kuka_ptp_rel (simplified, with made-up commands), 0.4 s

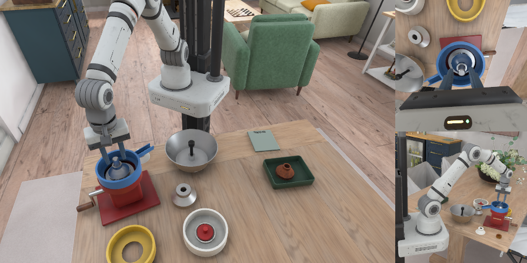R joints -14 36 86 0 59 -40, 641 144 208, 0 0 -100, 81 -59 0, 37. Torso joints 485. Base. Camera 972 600 756, -67 -35 -66, -47 88 0

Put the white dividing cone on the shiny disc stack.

PTP_REL {A1 1.04, A2 -7.91, A3 12.07, A4 -0.14, A5 -3.73, A6 -0.96}
GRIP(51.6)
